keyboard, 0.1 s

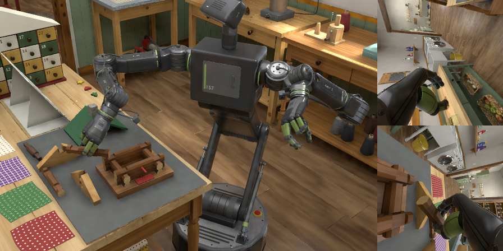R -362 902 1236, -52 85 8, -16 0 -99, 20, tips 15 28 124, 23 63 125, 6 63 125, -10 43 56, -22 42 50. L 360 738 1061, 42 71 -57, 81 0 59, 35, tips 15 -22 124, 24 -72 126, 6 -72 125, -10 -40 66, -21 -39 59. Base. Camera 1049, 0 54 84, 100 0 0

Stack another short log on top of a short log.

R> d8 r2 s3 e4 x15 L> x1
